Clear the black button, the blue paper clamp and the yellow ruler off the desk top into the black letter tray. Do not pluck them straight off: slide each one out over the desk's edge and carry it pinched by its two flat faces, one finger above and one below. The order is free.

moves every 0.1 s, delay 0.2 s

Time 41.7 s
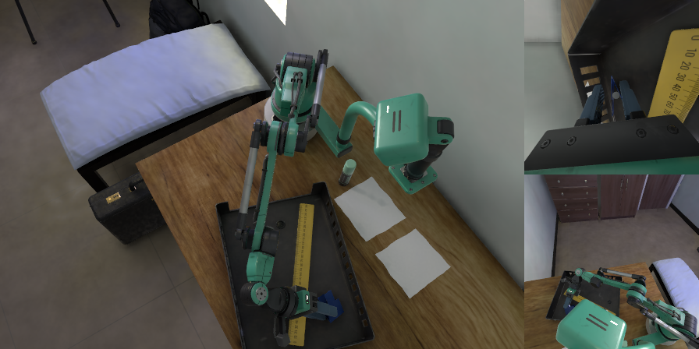C565 R534729280580559489440579488023

R495474499
R499464500500500500540
R500459500500500500540
R500458500500500500540
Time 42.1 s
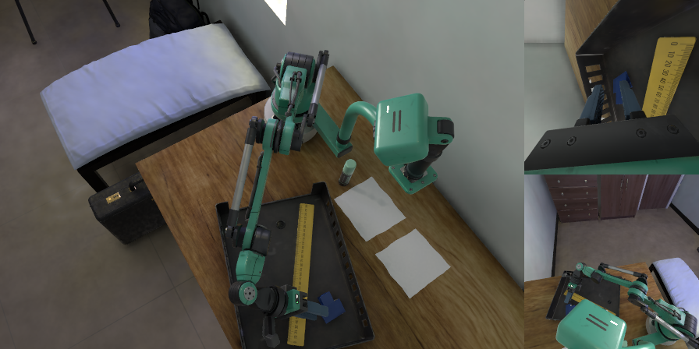C565 R530723279580559490440579488023

R500458500500501500540
R500463500500501500540
R500470500500500500534
R500482500
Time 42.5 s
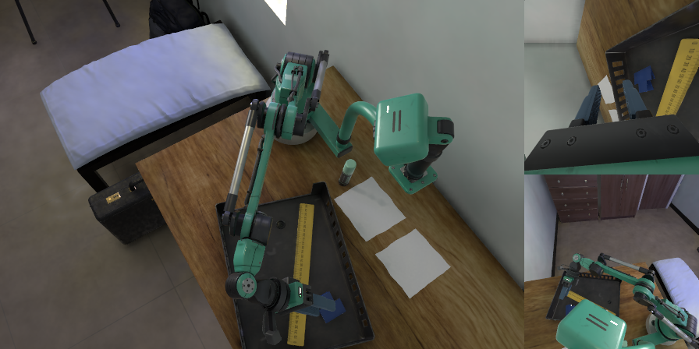C565 R530705279580560489439579488042

R501493500
hold
R500500500
hold
